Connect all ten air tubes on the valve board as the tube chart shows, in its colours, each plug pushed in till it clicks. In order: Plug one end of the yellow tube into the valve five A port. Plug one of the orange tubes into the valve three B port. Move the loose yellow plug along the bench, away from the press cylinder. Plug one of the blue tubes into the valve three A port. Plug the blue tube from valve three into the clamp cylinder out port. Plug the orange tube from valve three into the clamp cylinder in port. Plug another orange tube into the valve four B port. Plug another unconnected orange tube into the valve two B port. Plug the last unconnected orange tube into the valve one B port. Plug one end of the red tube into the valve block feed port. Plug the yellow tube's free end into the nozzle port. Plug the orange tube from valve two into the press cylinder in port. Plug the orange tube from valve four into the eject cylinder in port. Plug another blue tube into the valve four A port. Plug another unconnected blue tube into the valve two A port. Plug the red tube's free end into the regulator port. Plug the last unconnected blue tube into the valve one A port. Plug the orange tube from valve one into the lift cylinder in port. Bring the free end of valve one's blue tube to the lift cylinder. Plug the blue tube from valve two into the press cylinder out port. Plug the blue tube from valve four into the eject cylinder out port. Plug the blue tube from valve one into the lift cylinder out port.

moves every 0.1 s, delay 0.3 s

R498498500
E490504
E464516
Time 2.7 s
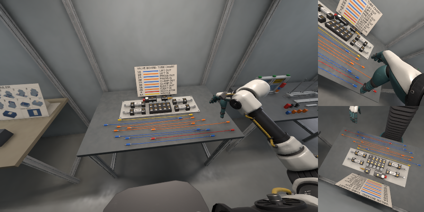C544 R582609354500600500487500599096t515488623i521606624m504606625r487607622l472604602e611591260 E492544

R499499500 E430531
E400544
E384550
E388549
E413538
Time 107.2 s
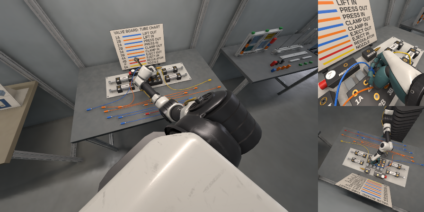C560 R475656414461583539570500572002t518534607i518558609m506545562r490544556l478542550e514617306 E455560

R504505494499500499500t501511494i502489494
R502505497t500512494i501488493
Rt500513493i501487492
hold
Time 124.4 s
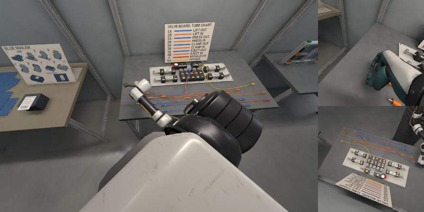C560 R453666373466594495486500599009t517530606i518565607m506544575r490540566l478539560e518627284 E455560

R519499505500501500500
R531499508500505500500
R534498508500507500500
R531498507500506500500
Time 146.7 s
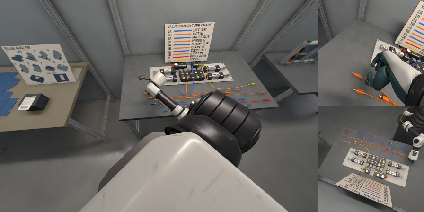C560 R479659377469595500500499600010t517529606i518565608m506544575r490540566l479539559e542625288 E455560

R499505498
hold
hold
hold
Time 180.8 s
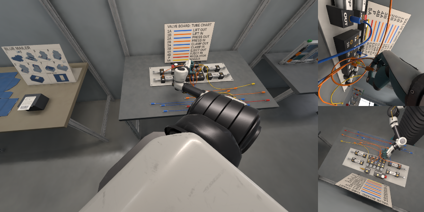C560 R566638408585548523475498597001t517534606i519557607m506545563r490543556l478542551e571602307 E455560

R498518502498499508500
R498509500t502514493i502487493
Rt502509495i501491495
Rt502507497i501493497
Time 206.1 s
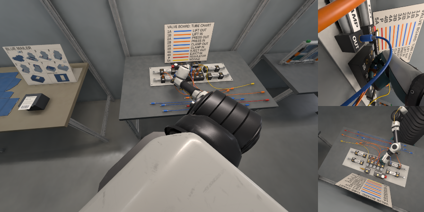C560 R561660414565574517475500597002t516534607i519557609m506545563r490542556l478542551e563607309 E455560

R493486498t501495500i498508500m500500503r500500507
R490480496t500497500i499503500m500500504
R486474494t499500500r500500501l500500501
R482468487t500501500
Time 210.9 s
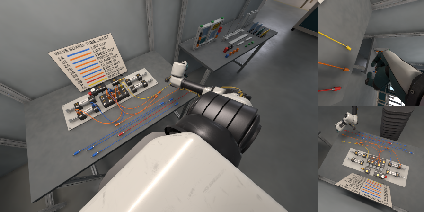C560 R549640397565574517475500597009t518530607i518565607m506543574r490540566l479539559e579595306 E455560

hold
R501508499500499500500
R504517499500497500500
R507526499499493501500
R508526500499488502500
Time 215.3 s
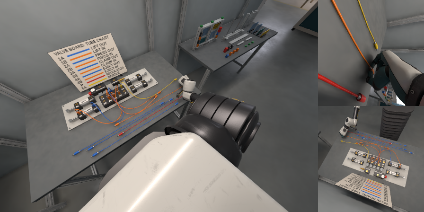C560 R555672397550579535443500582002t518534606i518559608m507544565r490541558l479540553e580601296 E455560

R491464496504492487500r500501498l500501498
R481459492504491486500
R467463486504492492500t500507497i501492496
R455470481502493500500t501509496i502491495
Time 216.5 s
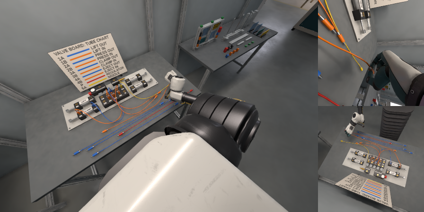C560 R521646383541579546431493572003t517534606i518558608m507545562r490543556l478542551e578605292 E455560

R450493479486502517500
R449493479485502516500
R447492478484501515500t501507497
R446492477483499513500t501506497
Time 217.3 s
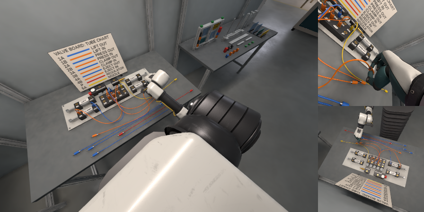C560 R481641365503599511440493579003t518534606i518558608m507545562r490543556l478542551e543625287 E455560

R444493475483488507500t501510495i502490494
R445493475484487507500t501511494i502489493
R445493474484487507500t501512493i503487492
R446494474485486507500t501514492i503486491
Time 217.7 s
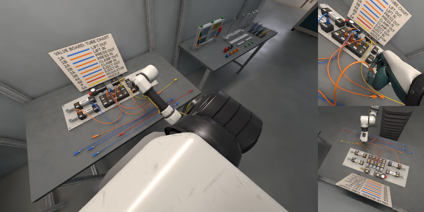C560 R459639355492599487431504572003t518534606i518558608m507545562r490543556l478542551e521626289 E455560

R446494472486486507500t501515492
R446495471486486508500
R445496470487487508500
R445497474488489509500
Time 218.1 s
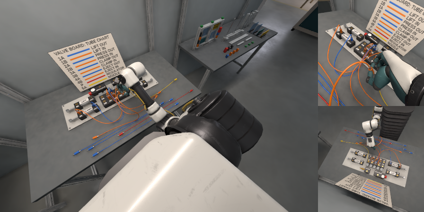C560 R438637345487593465418510557003t518534606i518558608m507545562r490543556l478542551e504622290 E455560

R446496489493493509500
R449497509498499510500
R455506525503505509500
R464518531504509507500
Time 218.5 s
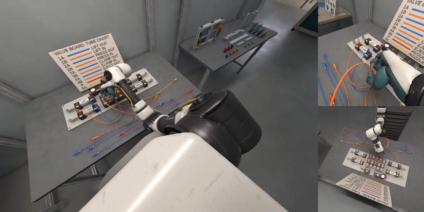C560 R416636334485584447409510540003t517534606i519558608m507545562r490543556l478542551e490616291 E455560

R478531524504509503500
R489538515503508500500
R496536506502507498500
R499526503
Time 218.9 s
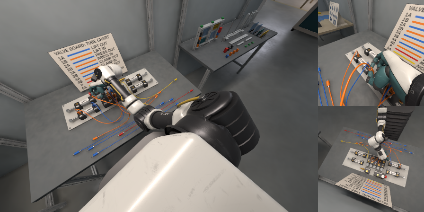C560 R399640343474582449411500545003t517534606i519558608m507545562r490543556l478542551e484610296 E455560

R500513501501503500500
R501505500501502500500t502510495i502489493
Rt501506498i501493496
hold
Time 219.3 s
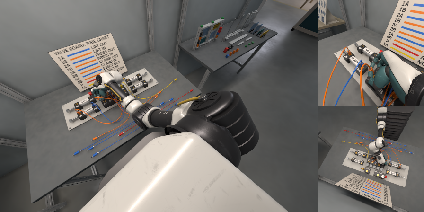C560 R397652346472583452414501551003t517534606i519558608m507545562r490543556l478542551e484610296 E455560

hold
Rt501506497
hold
R501499499
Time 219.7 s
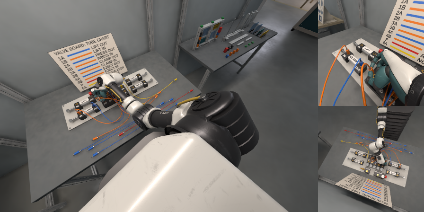C560 R397653346472584453415500552003t518534606i519558608m507545562r490543556l478542551e484610296 E455560

hold
hold
Rt500507496i501492496
hold
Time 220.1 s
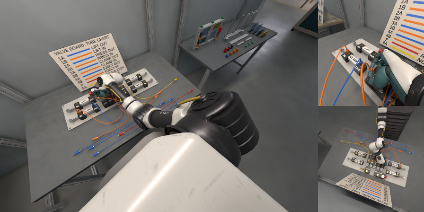C560 R397653346472584453415500552003t518534606i519558608m507545562r490543556l478542551e484610296 E455560

hold
hold
R500500499
R500503500t501507497i502493496
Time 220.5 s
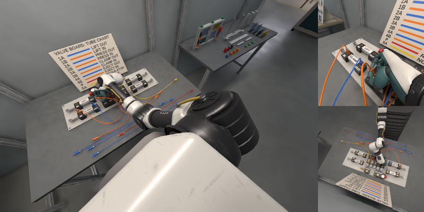C560 R398653346472584453415500552003t518534606i518558608m507545562r490543556l478542551e484610296 E455560

R501504500i501493497
R501504500t501506497
R501503500
R502503501
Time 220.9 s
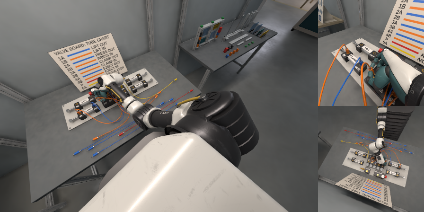C560 R398655346472584453415500552003t518534606i519558608m507545562r490543556l478542551e484610296 E455560

R503503503t500507497i502492496
R504502504t500509496i502491495
R504500505t499507497i501492496
R505501505t499509496i501492495
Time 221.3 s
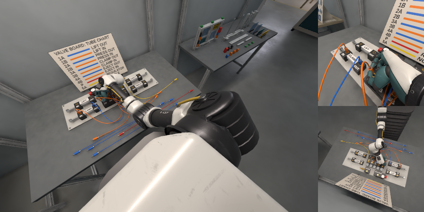C560 R398656347472584454415500552003t519533606i518558608m507545562r490543556l478542551e484610297 E455560

R504504504t499510496i502490495
R503505501t499511494i502489494
R502505500t499512494
R501504499t500513493i502488493
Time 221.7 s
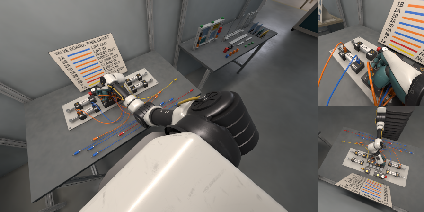C560 R399656349471584454415500552003t519533607i519558608m507545562r490543556l478542551e485610299 E455560

hold
hold
hold
hold
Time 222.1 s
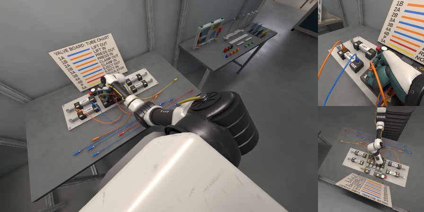C560 R399657349471584454415500552003t519533606i518558608m507545562r490543556l478542551e485610299 E455560

hold
hold
hold
R501503498t501518490i504483490m500500501
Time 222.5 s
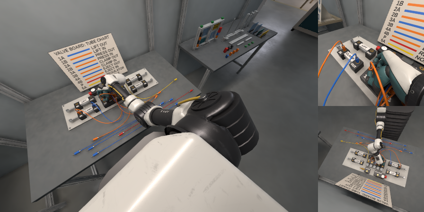C560 R399657349471584454415500552003t519533606i518558608m507545562r490543556l478542551e485610299 E455560

R501506498t501522487i504480487
R501509498
R501511497i505480486
R501514497i504480486
R500516497
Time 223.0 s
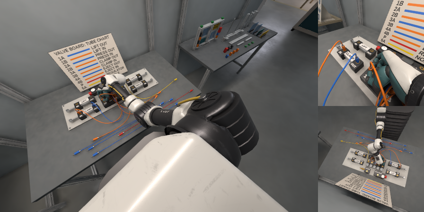C560 R399657350471584454415499552003t520533607i519557608m507545563r490543556l478542551e485610299 E455560

R501517497
R500517496
R500516496
hold
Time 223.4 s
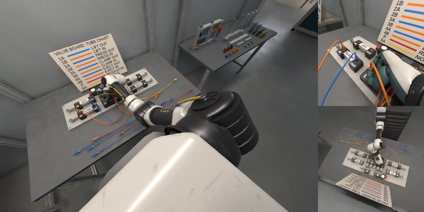C560 R399659350471584455415499553003t521533607i519557607m507545563r490543556l478542551e484609300 E455560

R500511496
hold
hold
R500503498t499521488i503483489m500499500r500499501l500500501
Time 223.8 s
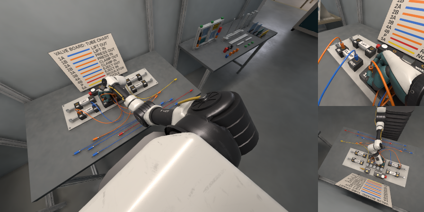C560 R399661350471584455415499553003t521533607i519557607m507545563r490543556l478542551e484609300 E455560

R500498499t498512494i501492495m500499504r500499502l500500503
R500496499t497500500i499503500m500500507r500499505l501498506
R500494500t497496500i499507501m500499509r500498506l501498507
R501490502500499500500t497496500i499508501r500499504
R502484504500498500500t498496499m500499504l500499503
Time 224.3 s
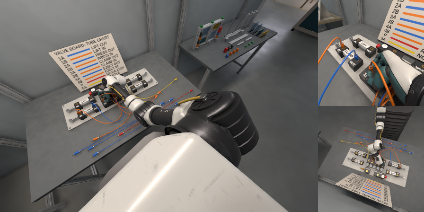C560 R400661349472584454415500552003t520533607i518558607m507544567r490542558l478541554e485609299 E455560

R506475507t500499500i500502500r500500502
R510466509501499499500
R522460511502500497500i500499500r500500502
R534458512503501494500r500500502
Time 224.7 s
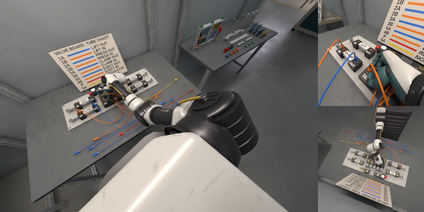C560 R401655351473584454414500551011t517528606i518565608m507543573r490541563l478539559e486609300 E455560

R548463512505504490500r500499501
R557469513508507488500l501501498
R562478512510511487500r500498495
R565483514512513487500r500498492
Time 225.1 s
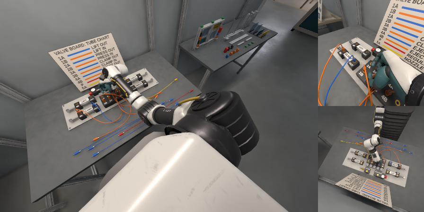C560 R413643355478587456415505553010t518529607i518564608m507543574r490541571l478539561e492612301 E455560

R567484515514516488500r501495488
R567486516516517490500r501497487l500500497
R559496508514517493500r500500497
R552500506515516494500r500501501l500499500
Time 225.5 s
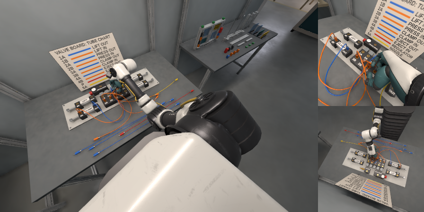C560 R436638359487595471425510566010t518529607i518564608m507543574r490540568l479540560e505619297 E455560

R550501505516515495500r500500502
R552501505517513496500r500500502l500500501
R556502506519510497500
R559502507520507496500
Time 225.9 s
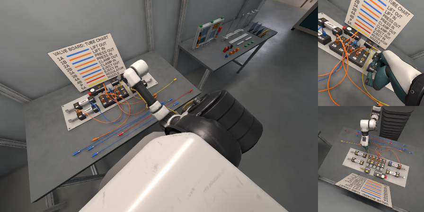C560 R456637363490599493442500581010t518529607i518564608m507543574r490540565l479539559e517625290 E455560

R559502507520503494500
R555501506519499492500
R548502505517495489500
R542503505515493486500
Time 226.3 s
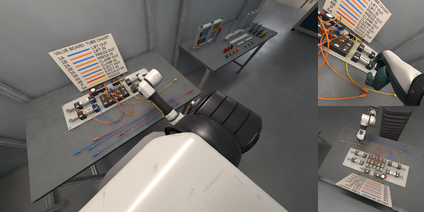C560 R479638367496598519450481585010t518529607i518564608m507543574r490540566l479539560e543626283 E455560

R536502505513492484500
R533503504512492483500
R530503504510493482500
R528503504509494481500
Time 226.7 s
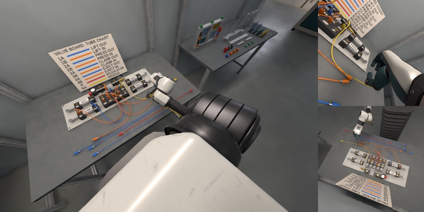C560 R496639370509592539439474575010t518529607i518564608m507543574r490540566l479539560e567617283 E455560

R527503504508495480500
R527504504508495480500
R529505504508497479500
R531505505509498479500
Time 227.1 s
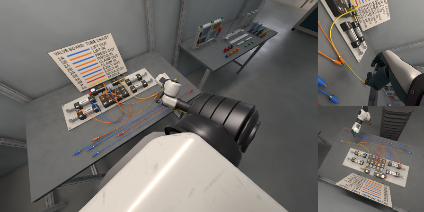C560 R509640372526582552428482566010t518529607i518564608m507543574r490540566l479539560e578608285 E455560

R535507505509500480500
R541510506509501481500
R547515508508504485500
R552518510505506490500
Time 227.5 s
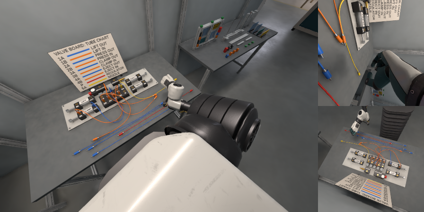C560 R522642374545565561422495563010t518529607i518564608m507543574r490540566l479539560e584603285 E455560

R555521510501508497500
R554522510496509504500
R550524509492510509500
R542523509489510513500
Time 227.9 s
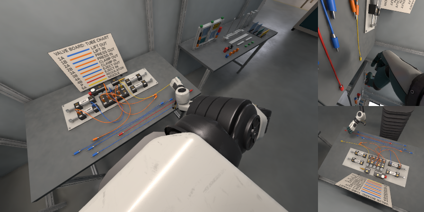C560 R542649377558554562426502568010t518529607i518564608m507543574r490540566l479539560e592590289 E455560

R531522506489509514500
R522519505489508513500
R514514502492506510500
R509509502494504508500
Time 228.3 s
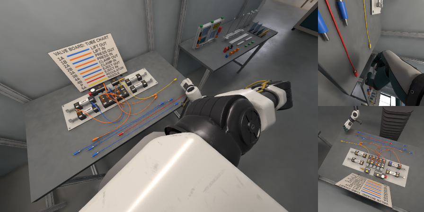C560 R559659380555569547435500576010t518529607i518564608m507543574r490540566l479539560e595570303 E455560

R504505500
R500501500498501502500
R499498499
hold
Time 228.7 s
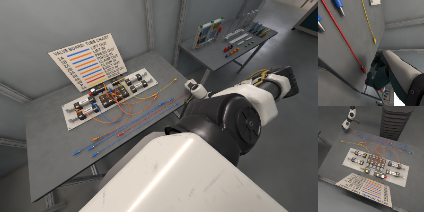C560 R564665381549578538440500580010t518529607i518564608m507543574r490540566l479539560e595567306 E455560

hold
hold
hold
hold
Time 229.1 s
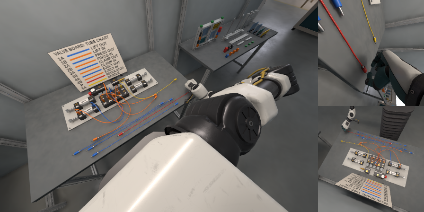C560 R564665380549579537440500580010t518529607i518564608m507543574r490540566l479539560e594566307 E455560

R498498500
hold
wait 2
R501502501501502499500
R501509501501503499500
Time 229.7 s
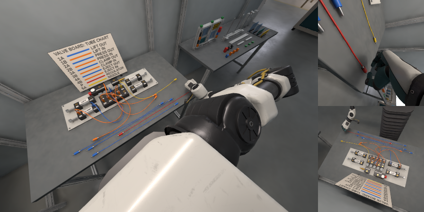C560 R564665380549579537440500580010t518529607i518564608m507543574r490540566l479539560e595567306 E455560

R500514500500503500500
R498514499
R498511499500501500500
R498508500
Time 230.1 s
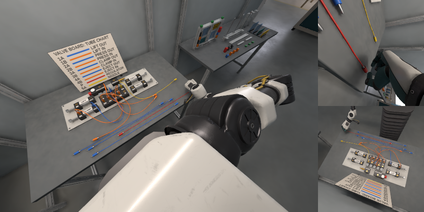C560 R564667381551578536442500581010t518529607i518564608m507543574r490540566l479539560e595578297 E455560

R498504500
hold
hold
Rt500501500
